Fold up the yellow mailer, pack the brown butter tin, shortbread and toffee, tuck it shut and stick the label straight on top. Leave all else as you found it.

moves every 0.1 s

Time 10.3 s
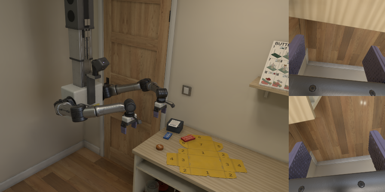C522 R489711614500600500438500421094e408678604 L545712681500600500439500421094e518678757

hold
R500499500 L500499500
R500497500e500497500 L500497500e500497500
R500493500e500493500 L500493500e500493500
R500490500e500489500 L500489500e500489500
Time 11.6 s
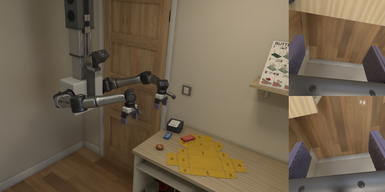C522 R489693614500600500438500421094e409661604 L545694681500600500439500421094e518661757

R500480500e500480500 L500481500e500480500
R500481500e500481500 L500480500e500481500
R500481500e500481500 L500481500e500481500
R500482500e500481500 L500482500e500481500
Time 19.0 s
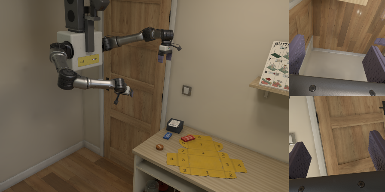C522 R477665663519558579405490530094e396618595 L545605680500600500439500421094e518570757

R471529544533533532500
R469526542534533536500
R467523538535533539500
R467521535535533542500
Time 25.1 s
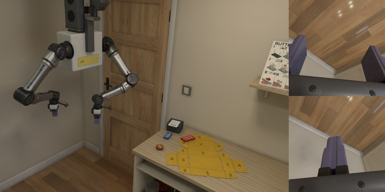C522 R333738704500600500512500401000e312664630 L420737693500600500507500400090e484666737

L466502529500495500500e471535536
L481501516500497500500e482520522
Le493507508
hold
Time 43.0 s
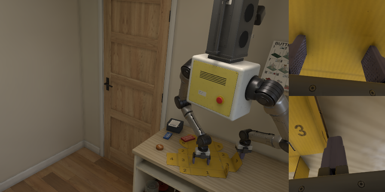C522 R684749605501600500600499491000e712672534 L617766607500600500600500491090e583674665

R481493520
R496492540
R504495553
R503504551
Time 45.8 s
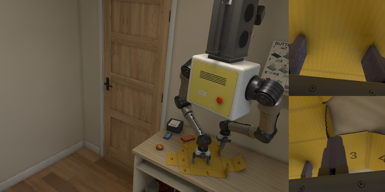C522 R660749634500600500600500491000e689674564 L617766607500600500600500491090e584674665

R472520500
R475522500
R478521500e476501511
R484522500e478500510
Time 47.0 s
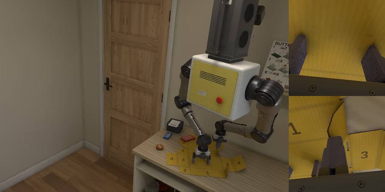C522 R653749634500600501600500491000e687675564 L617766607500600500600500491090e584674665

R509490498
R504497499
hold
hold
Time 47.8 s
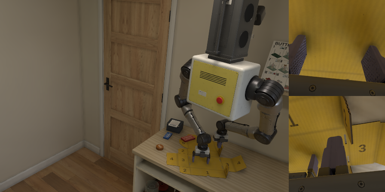C522 R651747629500600500600500491000e689676561 L616764610500600500599500483090e583671669

R465516461499500500540 L481475544500519500500e490464539
R469525457499500500540 L478480552500520500500e487460539
R477532459500500500540 L477485553500520500500e482461533
R484532464500500500540 L478488553500520501500e472464526
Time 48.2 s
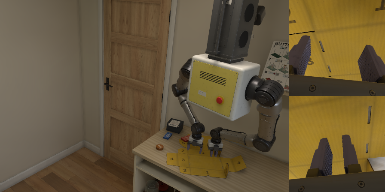C522 R639755615500600500600500491020e684682551 L609756628500600500591500459078e577655685

R487526472500500500540 L480489555500520501500e467466520
R493519485500500500540 L484492558500520500500e472468517
R498515495500500500540 L489495559500520500500e478471514
R501512501500500500538 L493496560500520500500e483474511
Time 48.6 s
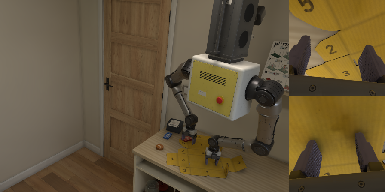C522 R635765605500600500600500491056e680685547 L601751652500600500575500434078e566641693

R501512501 L494496558500520500500e487478508
R500509500 L495498549501517500500e489484505
L495499539501513500500e493490503
L499499521500508500500e497494502
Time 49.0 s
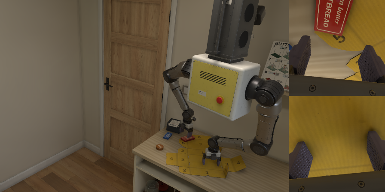C522 R634767605500600500600500491089e680684547 L599750676500600500553500415078e561634695

hold
hold
hold
hold
hold
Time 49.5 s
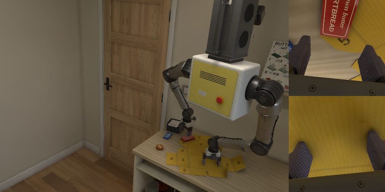C522 R634767605500600500600500491089e679684547 L599750678500600500551500414078e561633696

L509512507
L518525514
L521532515
L515532511
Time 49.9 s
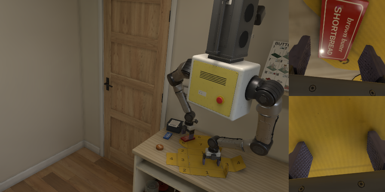C522 R634767605500600500600500491089e679685547 L606760683500600500551500414078e570640694

L508523506
L503512503
L500504502
hold
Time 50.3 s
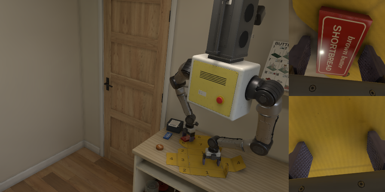C522 R634767605500600500600500491089e679684547 L607765684500600500551500414078e575644692

hold
hold
L500500500500500500474
hold
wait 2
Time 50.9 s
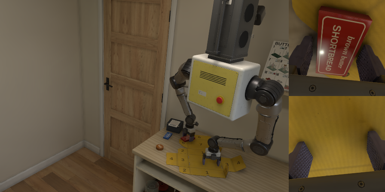C522 R634767605500600500600500491089e679685547 L607765684500600500551500414067e575645692

hold
hold
hold
hold
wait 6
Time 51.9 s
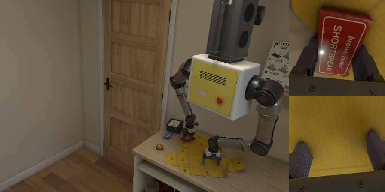C522 R634767605500600500600500491089e679685547 L607765684500600500551500414055e575645692

L498491499e498491505
L496476498
L482472494
L461482483
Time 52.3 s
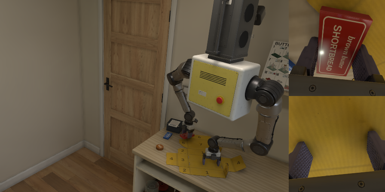C522 R634767605500600500600500491089e679685547 L602757682500600500551500414055e569639695

L444494474
L440499472
L440501473500499500500
L440503473e464497487
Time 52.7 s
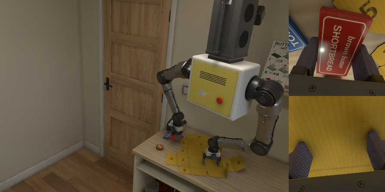C522 R634767605500600500600500491089e680685547 L577756671500600500552500414055e550636691

L450511478e477504488
L470523486
L488526494
L497517498
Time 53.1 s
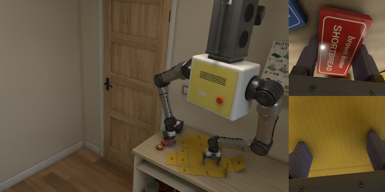C522 R634767605500600500600500491089e680685547 L565764665500600500552500414055e545641686

L500507501
L500502501
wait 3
L500500500500500500511
hold
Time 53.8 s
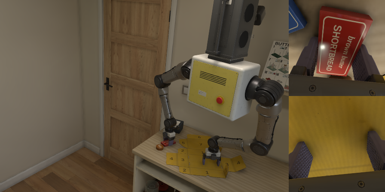C522 R634767605500600500600500491089e680685547 L565766665500600500552500414055e545643686

hold
hold
hold
hold
L500499500
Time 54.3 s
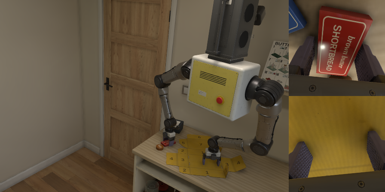C522 R634767605500600500600500491089e680685547 L565766665500600500552500414066e545643686

L500498500
L500490500
L499477500
L499475501
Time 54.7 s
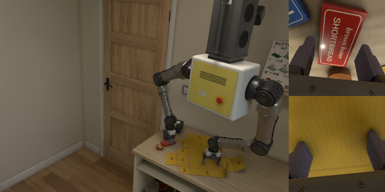C522 R634767605500600500600500491089e680685547 L565759665500600500552500414066e543639687

L500487501
hold
hold
L500500500
L501499498500498500460
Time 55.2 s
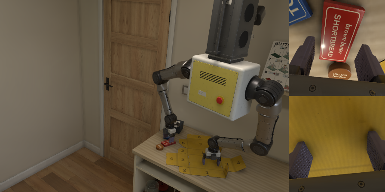C522 R634767605500600500600500491089e680685547 L565758665500600500552500414066e541636687

L503499494500494500460
L505498490500489500460
L506498487500485500460
L507497486500483500460
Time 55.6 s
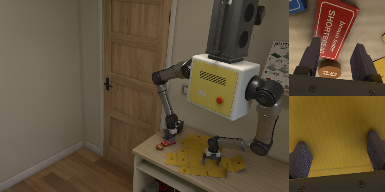C522 R634767605500600500600500491089e680685547 L567757662500600500564500423045e540637686

L507497485500483500460
L507497485500483500464e500504497
L507497485500483500500
L507497486500484500500
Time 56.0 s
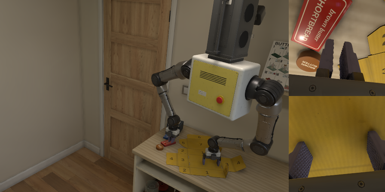C522 R634767605500600500600500491089e679684547 L570756656500600500579500439014e540639685

L507497485500483500500
L508497484500483500500
L509497481500483500500
L509498482500483500500
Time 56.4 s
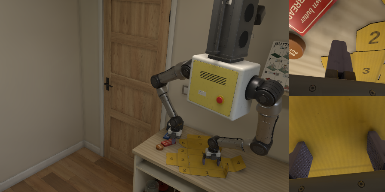C522 R634767605500600500600500491089e679684547 L573754649500600500592500461000e539643682

L508499484500483500500
L506503488500485499500
L505510490500486499500
L503518494500490500500e507515494
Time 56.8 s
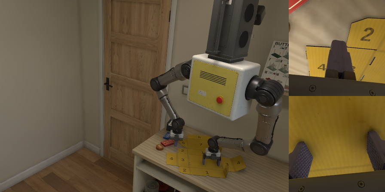C522 R634767605500600500600500491089e679684547 L576756642500600500599500487000e538647679

L501524498
L501524500500499500500
L502520499
L505513500
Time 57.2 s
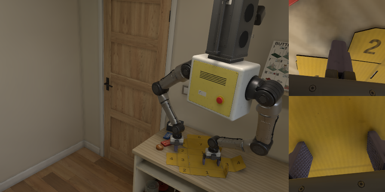C522 R634767605500600500600500491089e680685547 L577766641500600500600500491000e542654676

L505505500
L506501500
L506500500
L505499500
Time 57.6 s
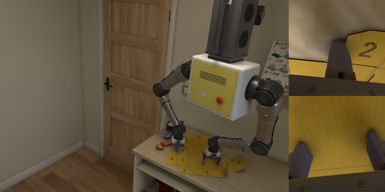C522 R634767605500600500600500491089e680685547 L579767641500600500600500491000e544656675

L503497500
L504494500
L504491500
L506487500
